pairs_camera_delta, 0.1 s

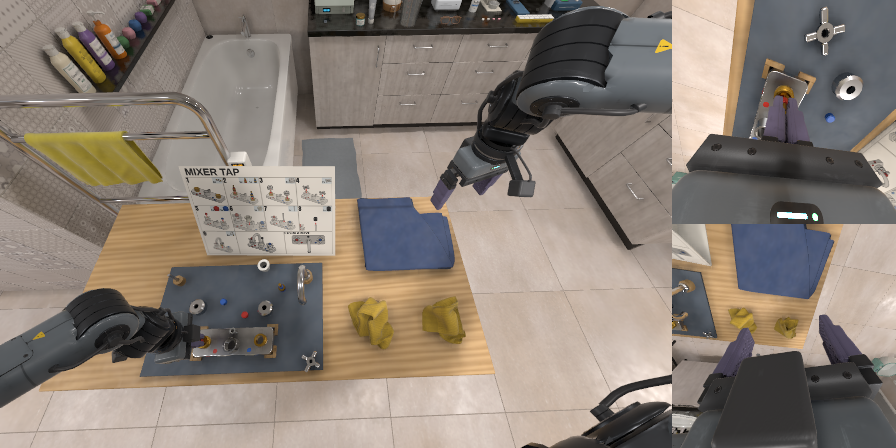R 256 -62 526, 0 49 87, 94 -31 17, 94. L -351 294 638, 0 49 87, -21 -86 48, 7. Base. Camera 1634, 0 -49 -87

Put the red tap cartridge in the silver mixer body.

L: position x=+0 y=+2 z=+4 grip=-6 | base forward=+0 left=+0 turn_left=+0.0
